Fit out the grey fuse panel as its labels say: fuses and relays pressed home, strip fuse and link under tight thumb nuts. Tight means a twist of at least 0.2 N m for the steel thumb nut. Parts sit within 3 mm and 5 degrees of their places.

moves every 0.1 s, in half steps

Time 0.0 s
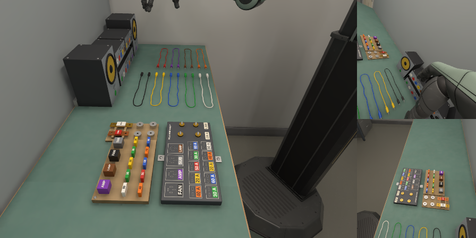C540 R485550501500600500412500452115t519487648i527625649m505626650r484626645e570533474

hold
B500500503
B500500510
B500500519
B500500529
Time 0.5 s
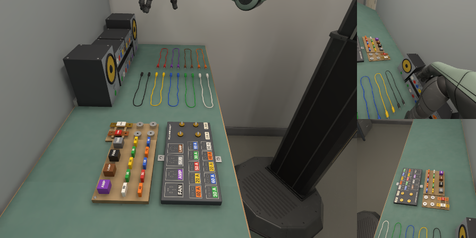C540 R483550494500600500414500449115t519487648i527625649m505626650r484626645e569533472

R498500495 B501500537
B501500545
B500500551
B500500557
B501500561
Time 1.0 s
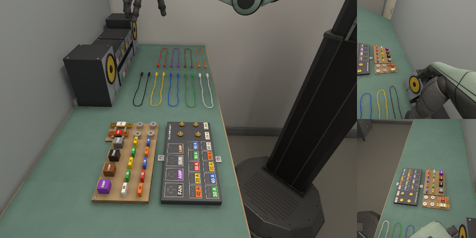C540 R474550459500600500426500433115t519487648i527625649m505626650r484626645e563533455

R501498498 B501500564
B501500565
B501500564
B500500562
B500500559
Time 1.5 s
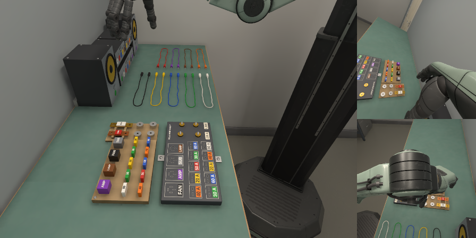C540 R472550414500600500444500417115t519487648i527625649m505626650r484626645e560533431

B501500554
B501500549
B500500542
B500500533
R500500504 B500500524
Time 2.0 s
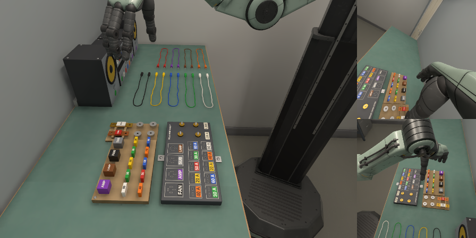C540 R477550384500600500458500409115t519487648i527625649m505626650r484626645e561533414

B500500516
R500500504 B501500507
B507500501
B517500499
B529500500
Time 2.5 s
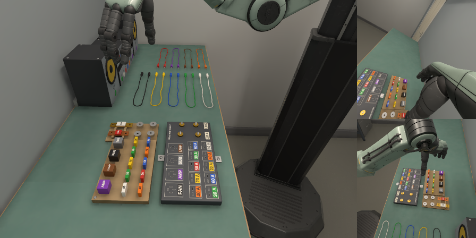C540 R476550378500600499460499408115t519487648i527625649m505626650r484626645e560533409

B539500501
B547500502
B552500502
B556500502
B556500502
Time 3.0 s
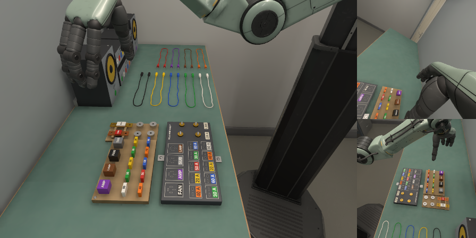C540 R465550350500600500460500408115t519487648i527625649m505626650r484626645e550533384

B552500502
B546500502
B539500501
B529500501
B517500501
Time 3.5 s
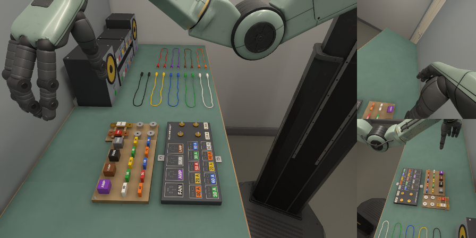C540 R457551329500600500461500408115t519487648i527625649m505626650r484626645e540533362

hold
R503496506
hold
hold
hold
